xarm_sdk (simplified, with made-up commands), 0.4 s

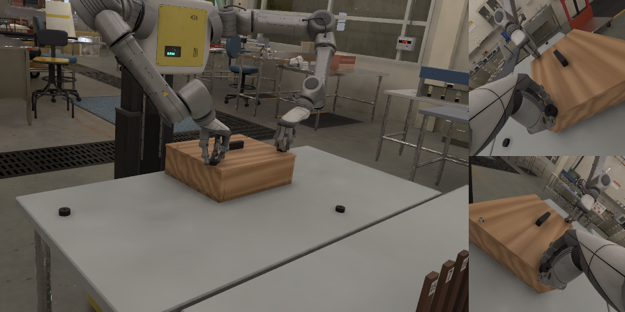R 549 -161 124, -2 2 -100, -12 99 2, 21, tips 15 31 135, 25 64 135, 8 71 136, -10 44 65. L 550 168 125, 2 -2 -100, -11 99 -2, 21, tips 15 -32 134, 26 -71 136, 6 -66 135, -10 -44 65. Base. Camera 1502 -966 529, -69 65 -30, 66 75 10
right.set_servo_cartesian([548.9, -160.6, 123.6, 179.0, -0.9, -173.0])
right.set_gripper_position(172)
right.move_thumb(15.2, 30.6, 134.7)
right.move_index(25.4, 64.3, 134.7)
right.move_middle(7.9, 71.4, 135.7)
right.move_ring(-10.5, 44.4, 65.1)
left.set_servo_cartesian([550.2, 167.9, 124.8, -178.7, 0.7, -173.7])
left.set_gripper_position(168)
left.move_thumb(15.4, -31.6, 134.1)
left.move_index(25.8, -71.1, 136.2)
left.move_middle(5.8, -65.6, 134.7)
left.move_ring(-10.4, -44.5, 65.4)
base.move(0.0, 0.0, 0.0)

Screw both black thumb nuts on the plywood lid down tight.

right.set_servo_cartesian([551.0, -160.6, 123.8, 178.5, -0.2, -225.2])
right.set_gripper_position(43)
right.move_thumb(16.4, 35.8, 133.6)
right.move_index(25.5, 66.4, 135.6)
right.move_middle(6.8, 66.1, 134.3)
right.move_ring(-10.5, 44.4, 65.0)
left.set_servo_cartesian([548.7, 164.1, 124.9, -178.4, -0.2, -225.3])
left.set_gripper_position(39)
left.move_thumb(14.3, -36.2, 133.1)
left.move_index(25.6, -65.4, 134.8)
left.move_middle(7.0, -68.7, 135.7)
left.move_ring(-10.4, -44.5, 65.7)
